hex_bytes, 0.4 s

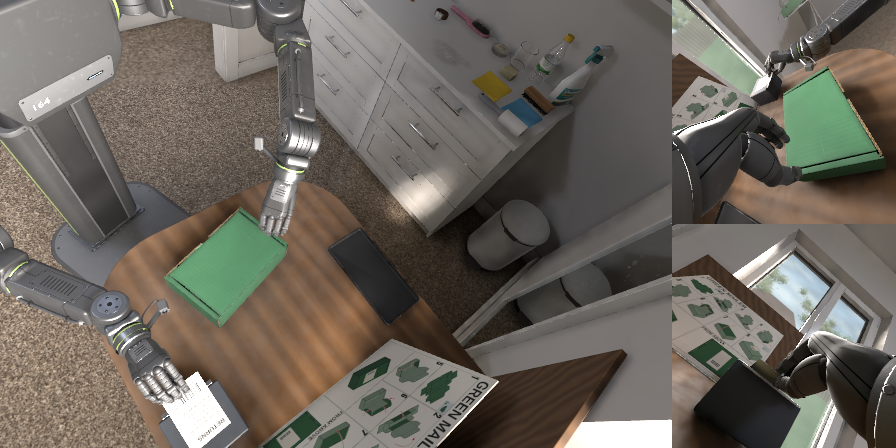R -114 800 69, 63 47 -62, 33 -88 -33, 0, tips 13 35 104, 18 44 106, 3 45 105, -10 42 102, -23 41 91. L 16 747 415, 0 100 -1, 25 1 97, 35, tips 12 -16 105, 17 -63 106, 3 -63 106, -10 -64 102, -23 -66 92. Base. Camera 888, 19 86 48, 98 -22 0

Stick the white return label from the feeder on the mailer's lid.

91F97752A7FE8157F4FFF80080080080080080080080080080281E7FC80080080080A8077F9800800800926800800800800800800800800800800800800800800800800800800
